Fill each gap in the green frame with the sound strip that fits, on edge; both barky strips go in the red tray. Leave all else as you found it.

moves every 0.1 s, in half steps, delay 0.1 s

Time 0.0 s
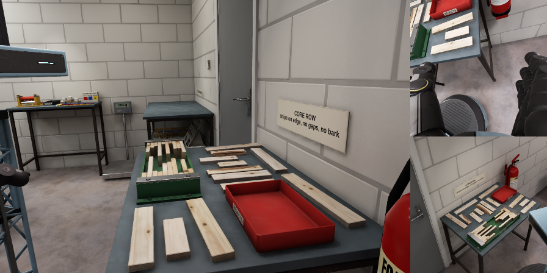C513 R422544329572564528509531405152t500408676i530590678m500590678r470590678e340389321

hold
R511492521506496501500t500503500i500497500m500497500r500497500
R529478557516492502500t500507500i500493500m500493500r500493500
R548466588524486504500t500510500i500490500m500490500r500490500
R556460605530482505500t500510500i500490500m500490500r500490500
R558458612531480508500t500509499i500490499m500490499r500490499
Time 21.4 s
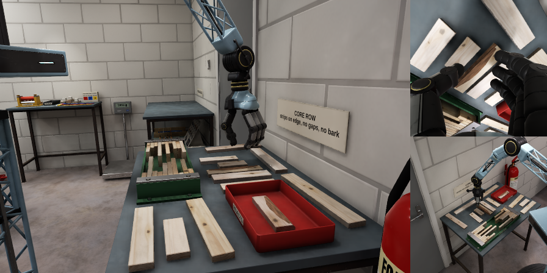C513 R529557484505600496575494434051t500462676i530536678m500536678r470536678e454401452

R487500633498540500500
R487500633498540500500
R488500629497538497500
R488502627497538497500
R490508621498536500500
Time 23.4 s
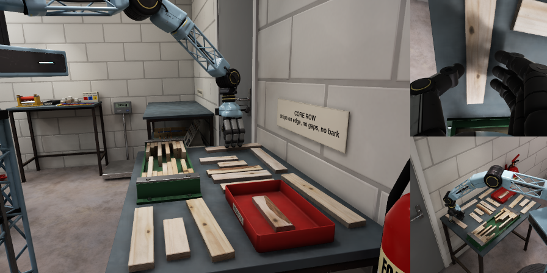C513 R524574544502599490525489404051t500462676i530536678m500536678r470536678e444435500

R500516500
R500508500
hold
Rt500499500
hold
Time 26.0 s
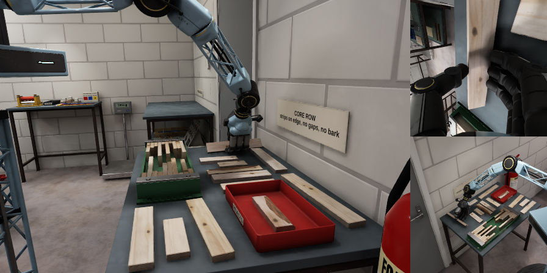C513 R526573537485578560520562424034t500470675i530526677m500527678r470527677e466443443

R502506492525502506500t500505499i500497500r500498500e504564437
R500504498512500503500t500506499r500498500
Rm500497500
Rt500506499i500497499r500498500
R500504500500500500500t500505499
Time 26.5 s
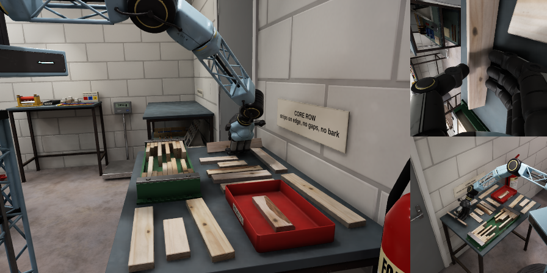C513 R526573536483569570518573433031t500471675i530525678m500525678r470525677e467454431

R500502498492500498500t500501500i500499500m500499500r500499500
R500498494484498496500t500499500i500501501m500501500r500501500
R501496490479498495500i500502501r500502500
R501496488473498493500t500499500i500503500m500503500r500503500
R502494486467500492500
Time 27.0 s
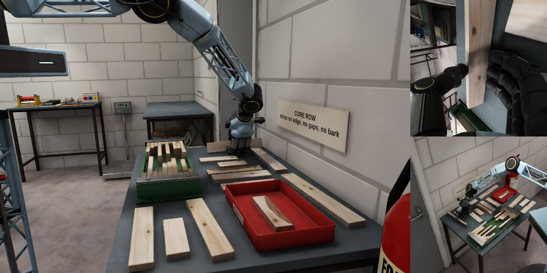C513 R527573535484577562520564426034t500468675i530525678m500526678r470526678e467448435

R501492488465500491500
R501490488463500491500
R502488490463500491500t500502499
R501484494465500491500t500503499
R498480501465498491500
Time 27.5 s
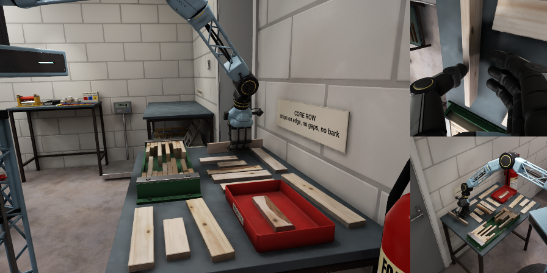C513 R528570531491592537523538411036t500468675i530527678m500527678r470528678e463431454

R494482517465498491500e462468600
R489490534461500490500i500502500m500501500r500501500e456490615
R491506537459500490500t500500501m500502500r500502500e447510627
R492518533458500487500t500499501i500502500e445530628
R495516519469500490500
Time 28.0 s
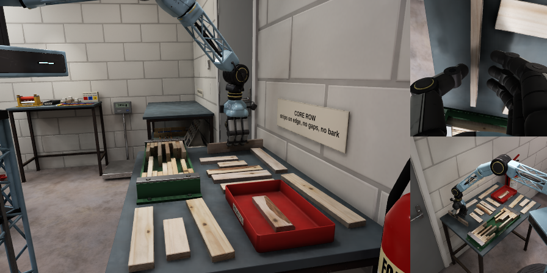C513 R526569536498600506525506403036t500469675i530529678m500529678r470529678e453425480

R498506510m500501500
hold
hold
hold
hold
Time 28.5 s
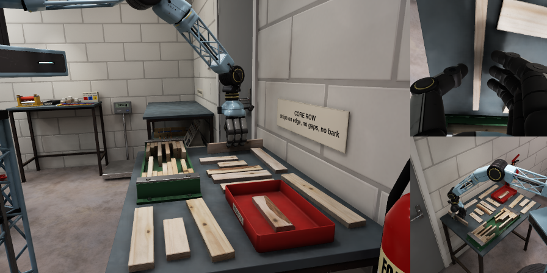C513 R526570538501600496525496403038t500468676i530530678m500530678r470529678e449429491

R512500503t500502500i500497500m500498500r500498500
R520500509500498500500t500504500i500495500m500496500r500496500
R518500509t500504500m500496500
Rt500504500i500495500m500496500r500496500
Rt500504500i500495500m500496500r500496500
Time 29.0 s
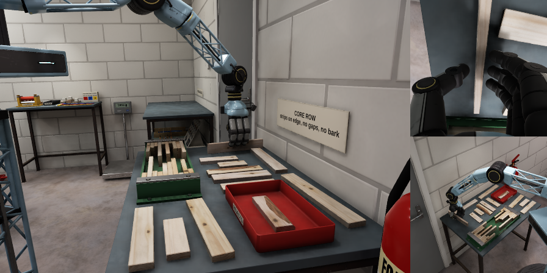C513 R529570539501600496526496404031t500472676i530525678m500526678r470526678e449433492

Rt500504500i500495500m500496500r500496500
Rt500504500i500495500m500496500r500496500
R500500500t500504500i500495500m500496500r500496500
Rt500504500i500495500m500496500r500496500
Rt500504500i500495500m500496500r500496500
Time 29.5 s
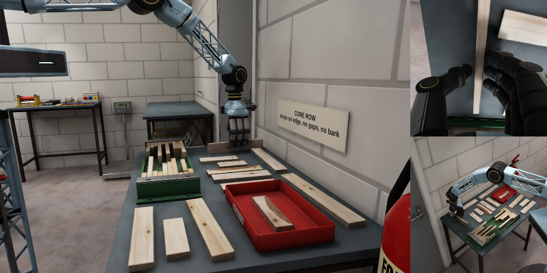C513 R529570539501600496526496404020t500477675i530518678m500520678r470520678e449433491

Rt500504500i500495500m500496500r500496500
Rt500504500i500499500m500496500r500496500
Rt500499500m500496500r500496500
Ri500500499m500495500r500499500
Rt500503499i500497499m500499500
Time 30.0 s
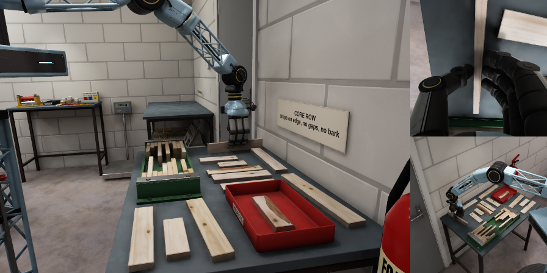C513 R529570539501600496526496404013t500479676i530516678m500515678r470516678e449433491

Rt500509497i500495498m500499499r500498499
Rt500515495i500493498m500496498r500495498
R500498500t500514495i500493498r500494498
R500482500m500494497r500493497
R499462498i500492497
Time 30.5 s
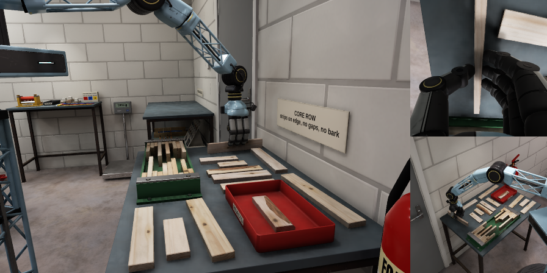C513 R529570539501600496526496404010t500482675i530515678m500515678r470516678e449433491

R495434497500498500500
R486416490500492500500m500494498
R464418479500478500500
R443434465500466500500
R421460453500456500500
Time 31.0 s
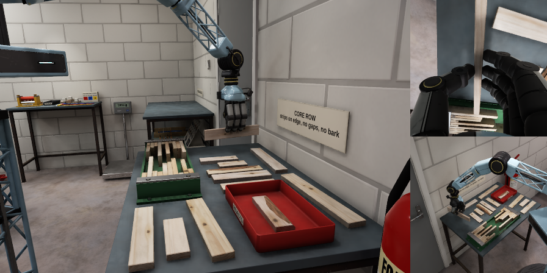C513 R522551535503600497540496408010t500482675i530515678m500515678r470515678e445410487

R409482446500448500500
R396496437500442500500e481414452
R392498431500436500500e483420446
R386498430500434500500e480426448
R384498429500434500500e480434449
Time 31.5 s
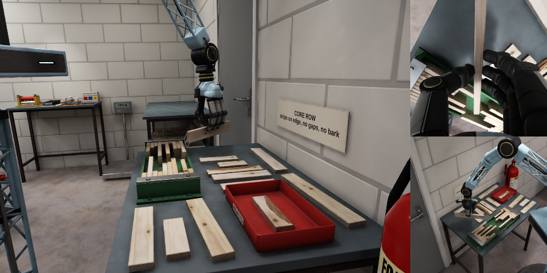C513 R498549521506600499578495437010t500482675i530515678m500515678r470515678e440390478

R384500429500434500500
R386500430501434502500
R390500429501436502500
R395502432500440502500
R413508445500448502500
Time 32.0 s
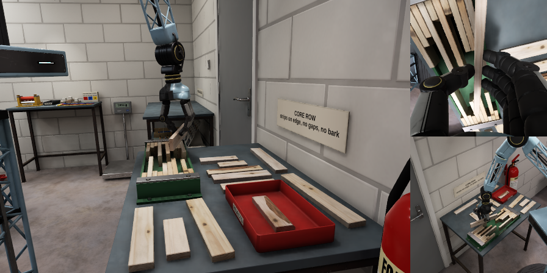C513 R468549503506600504600494492010t500482675i530515678m500515678r470515678e434375467

R437514463500462502500
R467514477500478502500
R488508491500490502500
hold
R500500500
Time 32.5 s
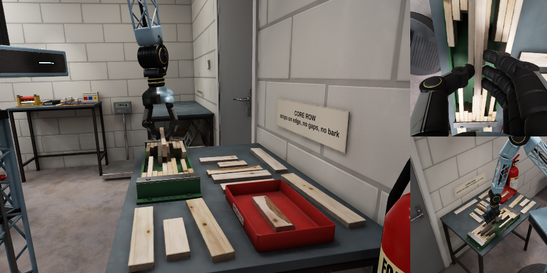C513 R456551496505600505598494518010t500482675i530515678m500515678r470515677e431372466

hold
R500506500500502502500
R502516500501504504500
R502520499
R502514499502502500500
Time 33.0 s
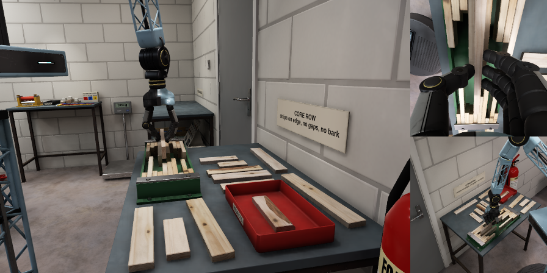C513 R456554496503600505599497516010t500482675i530515678m500515678r470515677e434374465

R498508500
R499508498
R501510496
R501510496
R500508498498500500500
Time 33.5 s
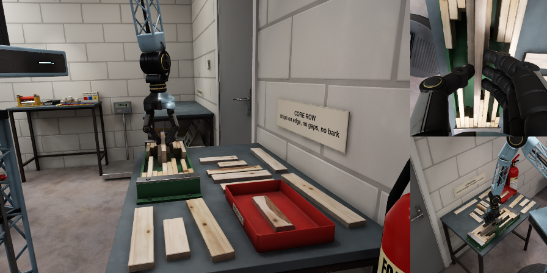C513 R457557495503600505599497515010t500482675i530515678m500515678r470515677e435376466

R500510500496500499500
R500516502494500499500
R500524502
R499526504496500499500
R500522500
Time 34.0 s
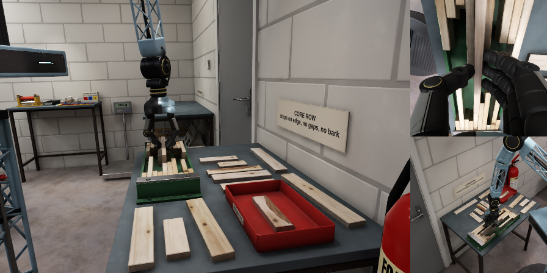C513 R457561496503600502599497515010t500482675i530515678m500515678r470515677e435379472

R500514500
Rt500511496i500491497r500494498
hold
hold
R498502500t500508497i500494497m500496498r500495498
R498502500500502500500t500502499i500498499m500499499r500499499
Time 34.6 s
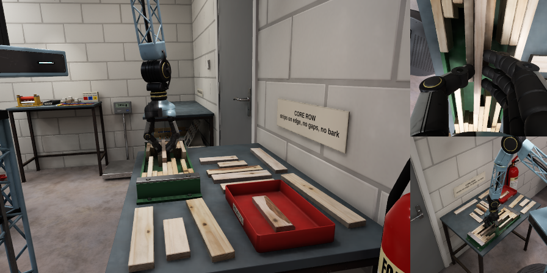C513 R457564496503600501599497515010t500482675i530514678m500515678r470516678e436382475

Rt500499500i500501500m500501500r500501500
R500500500500500500500
R498486500t500498500i500501500m500501500
R498472500i500501500r500501500
R500458500t500497500i500503500m500503500r500503500
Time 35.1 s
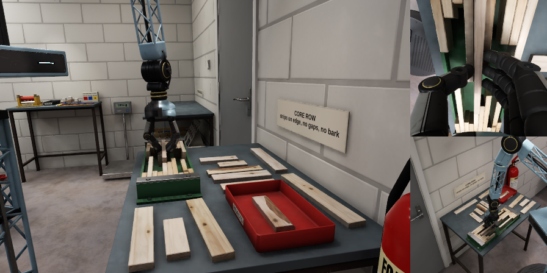C513 R457563496503600501599497515014t500480675i530516678m500517678r470517678e435381475

R500456500t500493500i500509500m500507500r500507500
R500470498t500489501i500512500m500511500r500510500
Rt500488500i500513500m500512500r500512500
Rt500487500i500512500m500512500r500512500
Rt500491500m500509500r500509500
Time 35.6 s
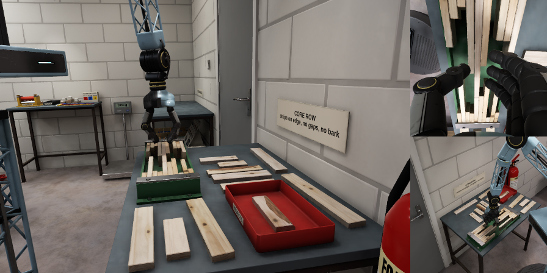C513 R456555496504600501599496515033t500471676i530527678m500527678r470527678e433375470

Ri500505500
hold
hold
R500500498
hold
hold
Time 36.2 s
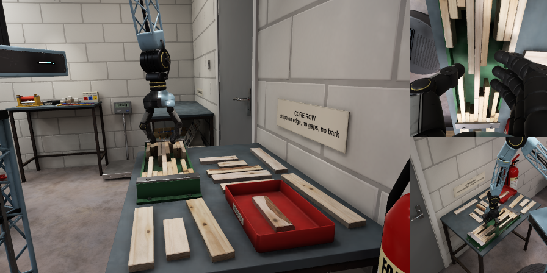C513 R457555496503600501599497515050t500462676i530536678m500536678r470536678e433375470

hold
R541504502e527516468
R587508506
R622510506
R632508509
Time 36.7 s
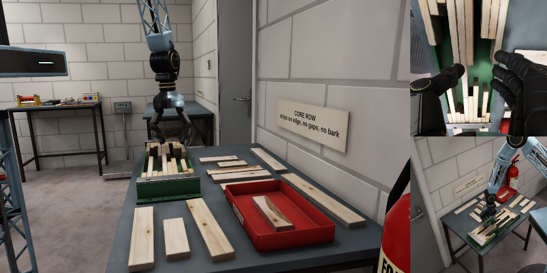C513 R468556496503600501599497515050t500462676i530536678m500536678r470536678e438378464

R636502510
R638500508
R638500508e544562457
R638500510e542568465
R638500510e539574477
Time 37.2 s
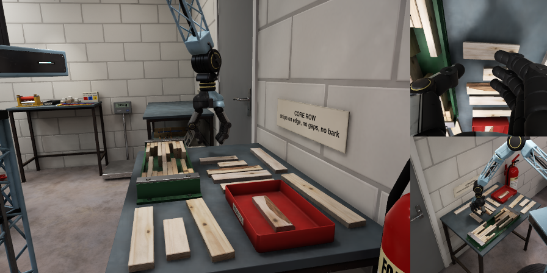C513 R504557498502600501599498515050t500462676i530536678m500536678r470536678e451394449

R638500510e536580488
R634504509e532584498
R626510509e529592507
R608528507e525598515
R587544508e519600521
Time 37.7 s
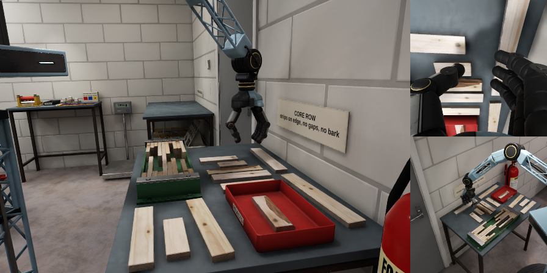C513 R539558499502600501599498515051t500462676i530536678m500536678r470536678e461416446

R564552506e515594522
R546550506499498496500e511582521
R526532503
hold
R500500502
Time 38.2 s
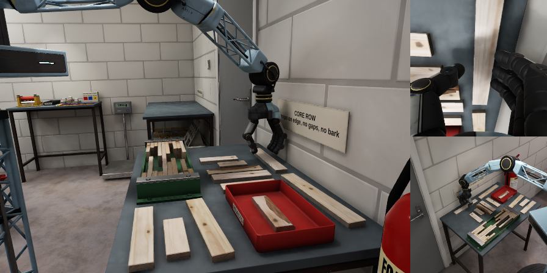C513 R552569500503600501599497515051t500462676i530536678m500536678r470536678e465439450

hold
hold
hold
R498498501
hold
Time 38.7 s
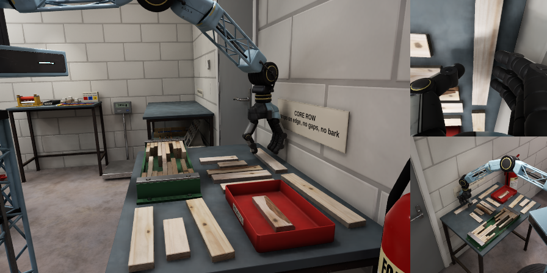C513 R552569500504600501599496515051t500462676i530536678m500536678r470536678e465439450

R500500502
hold
hold
hold
R498504500
R499508498
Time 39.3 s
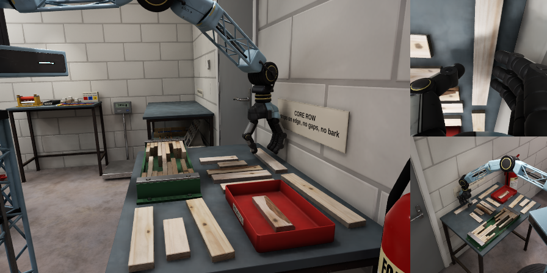C513 R552569501504600501599496515051t500462676i530536678m500536678r470536678e465439451

R499520498
R498526500
R498524500
R502510500
hold
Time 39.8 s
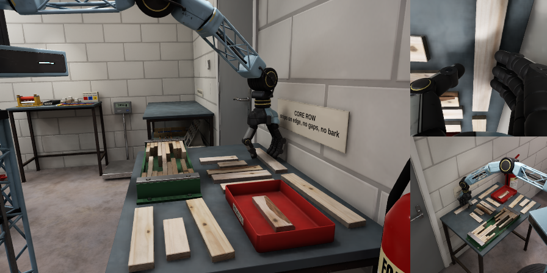C513 R552574500504600501599496515051t500462676i530536678m500536678r470536678e465442451

R500502500
hold
hold
R494500499
R488500497
R486500497
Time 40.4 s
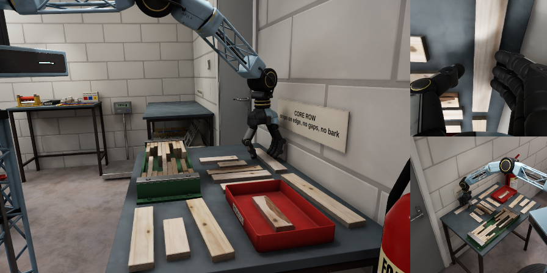C513 R551574500504600501599496515051t500462676i530536678m500536678r470536678e465442451

R486500497
R488500499
R490502499500500502500
R504508501499500504500
R516516502499500506500
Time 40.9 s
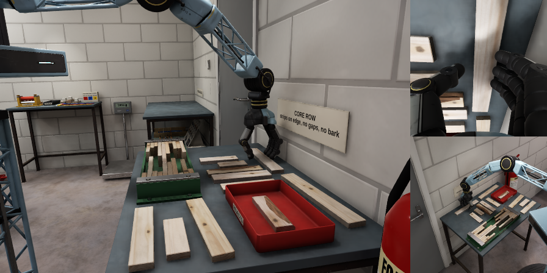C513 R549574500503600501599496515051t500462676i530537678m500536678r470536678e465439450

R514520502
R506518501
hold
R500504500
hold
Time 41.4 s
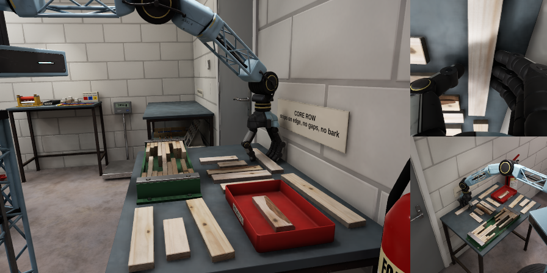C513 R551577500501600500599499515051t500462676i530536678m500536678r470536678e465447452

hold
Rt500503500i500496500m500497500r500497500
Rt500506500i500493500m500493500r500494500
Rt500510500i500490500m500490500r500491500
Rt500512500i500488500m500489500r500489500
Rt500499500i500496500m500501500r500493500
R500506498t500503499i500500499m500500499r500501499
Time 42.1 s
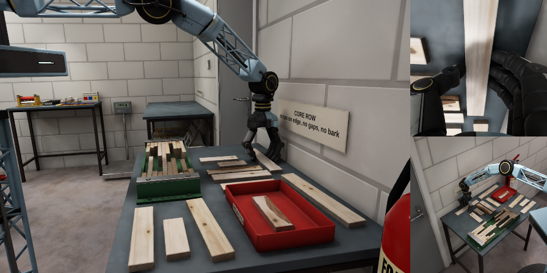C513 R551577500501600500599499515041t500465676i530529679m500529678r470530678e465446452

Rt500506498i500499499m500499499r500500499
Rt500509498i500498499m500497499r500499499
R500502498t500509498
R502494500i500496499m500496499r500497499
R502484500r500496499
R500472500
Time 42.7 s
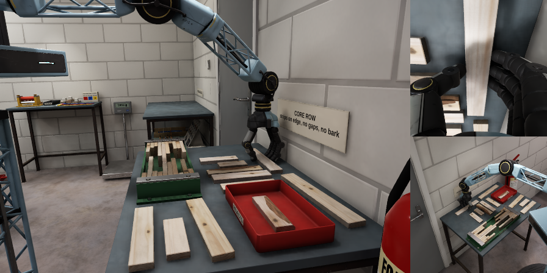C513 R551577500501600500599499515041t500466676i530530678m500530678r470530678e465446452

R494470509500508500500
R481474524500522500500
R468484544500534500500
R462490552500542500500
R457498557500550502500
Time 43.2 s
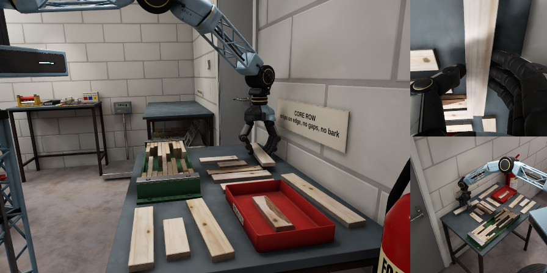C513 R548571505501600500600499501041t500466676i530530678m500530678r470530678e464438455

R456500561500556500500
R455498563500560500500e485482550
R453498562500564500500
R459498558500566500500
R461498554500566500500
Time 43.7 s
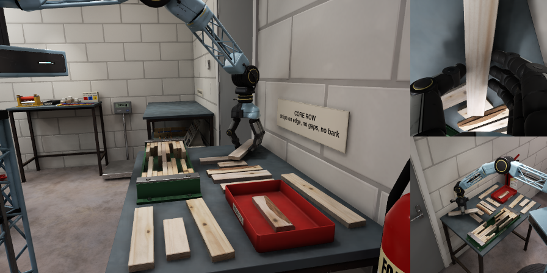C513 R536571521501600500587499451041t500466676i530530678m500530678r470530678e459433468

R465500547500564500500
R471498540500562500500
R478498531500558502500
R481498524500554500500
R488502515500546500500
